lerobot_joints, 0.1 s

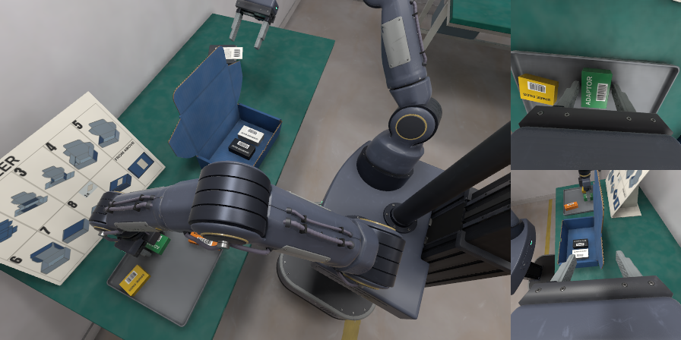R joints 9 40 3 50 28 93 -96, 587 -181 271, -1 77 -64, 100 1 0, 75. L joints 8 43 -20 74 -6 56 -13, 540 402 20, 0 0 -100, 11 -99 0, 62. Torso joints 445. Base. Camera 201 404 711, 26 -43 -87, -86 -51 -1
{"right_j1.pos": 8.8, "right_j2.pos": 40.1, "right_j3.pos": 3.4, "right_j4.pos": 50.0, "right_j5.pos": 27.8, "right_j6.pos": 93.5, "right_j7.pos": -96.2, "right_grip.pos": 69, "left_j1.pos": 8.1, "left_j2.pos": 43.4, "left_j3.pos": -20.0, "left_j4.pos": 74.0, "left_j5.pos": -6.1, "left_j6.pos": 56.4, "left_j7.pos": -12.9, "left_grip.pos": 57, "t1.pos": 444.7, "forward.pos": 0.0, "left.pos": 0.0, "turn_left.pos": 0.0}

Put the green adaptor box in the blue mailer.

{"right_j1.pos": 8.8, "right_j2.pos": 40.2, "right_j3.pos": 3.4, "right_j4.pos": 49.9, "right_j5.pos": 27.8, "right_j6.pos": 93.5, "right_j7.pos": -96.2, "right_grip.pos": 69, "left_j1.pos": 8.1, "left_j2.pos": 43.4, "left_j3.pos": -20.0, "left_j4.pos": 74.0, "left_j5.pos": -6.1, "left_j6.pos": 56.5, "left_j7.pos": -12.9, "left_grip.pos": 20, "t1.pos": 444.7, "forward.pos": 0.2, "left.pos": 0.1, "turn_left.pos": 0.0}
